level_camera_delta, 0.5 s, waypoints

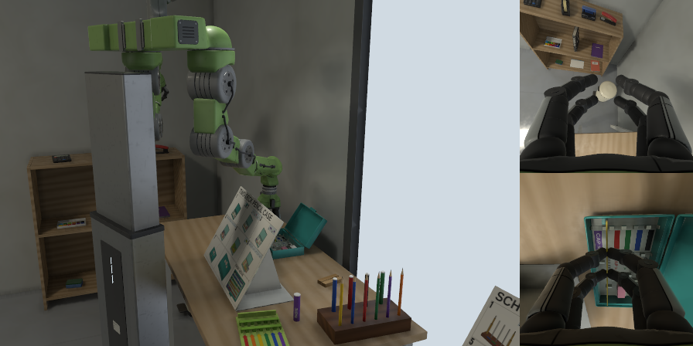R 32 663 1747, -4 100 -3, 95 5 32, 0, tips 19 -5 146, 18 8 146, -18 7 146, -18 -6 146. L -481 168 2156, -11 67 73, 90 -25 36, 25, tips 18 21 147, 18 -20 147, -18 -20 147, -18 20 147. Base. Camera 1489, 0 24 97, 100 0 0

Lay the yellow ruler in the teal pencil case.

R501502500501500500501t500509496i500486494m500487494r500513494 L500500499500500500501t500500500i500500500m500500500r500500500 B500500500
